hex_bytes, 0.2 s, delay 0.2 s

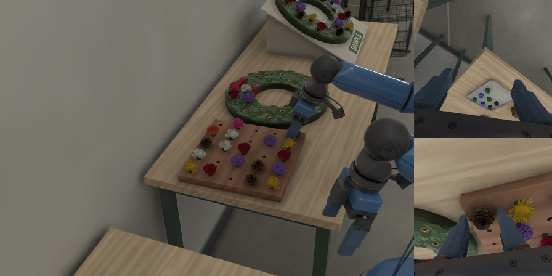R 195 825 1165, -30 94 15, -44 0 -90, 46. L 209 731 682, -30 95 -2, 8 0 -100, 94. Base. Camera 1618, -4 58 81, 100 7 0

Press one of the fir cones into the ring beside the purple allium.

8037FF8097E67FF809BC4800800800800800800000800800800
